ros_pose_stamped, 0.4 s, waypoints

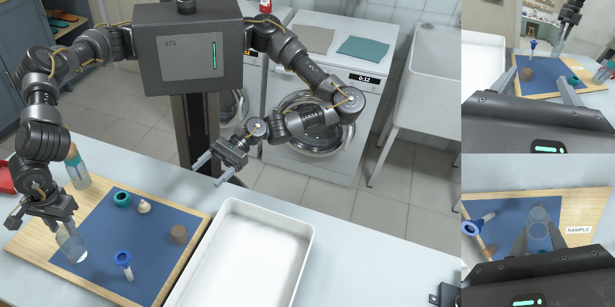R 666 -364 158, -1 1 -100, -36 -93 0, 40. L 525 7 148, 62 -77 -18, -78 -63 0, 82. Base. Camera 1243 -16 920, -71 9 -69, 14 99 -1
right_pose: {position: {x: 0.6662, y: -0.3641, z: 0.1577}, orientation: {x: -0.983, y: 0.181, z: 0.004, w: 0.002}}
right_gripper: {position: 0.0403}
left_pose: {position: {x: 0.5252, y: 0.0068, z: 0.1478}, orientation: {x: 0.692, y: -0.331, z: 0.578, w: 0.279}}
left_gripper: {position: 0.0820}
base: {forward: 0.0000, left: 0.0000, turn_left: 0.000}

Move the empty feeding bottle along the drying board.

right_pose: {position: {x: 0.6221, y: -0.2972, z: 0.1865}, orientation: {x: -0.984, y: 0.181, z: 0.003, w: 0.002}}
right_gripper: {position: 0.0377}
left_pose: {position: {x: 0.5246, y: 0.0073, z: 0.1482}, orientation: {x: 0.691, y: -0.331, z: 0.579, w: 0.279}}
base: {forward: 0.0002, left: 0.0000, turn_left: 0.000}
